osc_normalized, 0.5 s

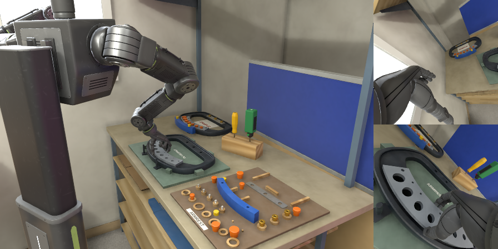R 423 -31 49, -8 2 -100, 87 -49 -8, 50, tips 13 9 104, 19 72 105, 5 73 105, -8 35 47, -18 35 43. L 382 401 489, 1 0 -100, -100 0 -1, 81, tips 13 10 103, 18 -89 104, 3 -90 105, -11 -90 102, -24 -88 86. Base. Camera -530 -805 609, 79 52 -33, 54 -84 -2

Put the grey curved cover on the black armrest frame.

[0.001, 0.000, -0.004, 0.000, 0.000, 0.000, -0.33, -0.011, -0.209, 0.046, 0.007, 0.109, 0.005, 0.001, 0.108, 0.020, 0.000, 0.000, 0.000, 0.000, 0.000, 0.000, 0.000, 0.000, 0.000, 0.000, 0.000, 0.000, -1.00, 0.000, 0.000, 0.000, 0.000, 0.000, 0.000, 0.000, 0.000, 0.000, 0.000, 0.000, 0.000, 0.000, 0.000, 0.000, 0.000, 0.000, 0.000]
